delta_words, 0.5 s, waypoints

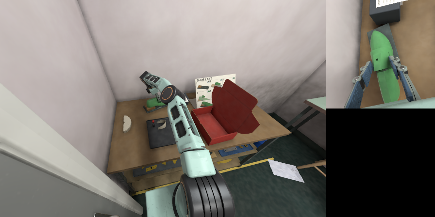R -46 612 813, 27 89 37, 46 22 -86, 51. Base. Head -13 43. Camera 1526, 0 68 73, 100 0 0

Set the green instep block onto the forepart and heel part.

R left 6 down 8 near 3 tipright 1 close 10
